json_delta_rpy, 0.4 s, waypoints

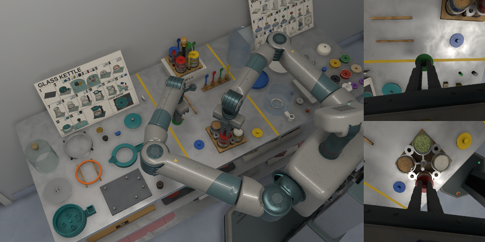R 445 43 898, 0 1 -100, -96 -27 0, 13. L 653 153 896, -1 0 -100, -99 12 1, 13. Base. Camera 12 711 2291, 38 -35 -86, -68 -73 0

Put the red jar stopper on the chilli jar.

{"right": {"position": {"x": 0.1, "y": -0.4, "z": -9.9}, "grip": 0.05}, "left": {"position": {"x": 0.1, "y": 0.1, "z": 0.0}, "grip": 0.05}, "base": {"forward": 0.0, "left": -0.2, "turn_left": 0.0}}
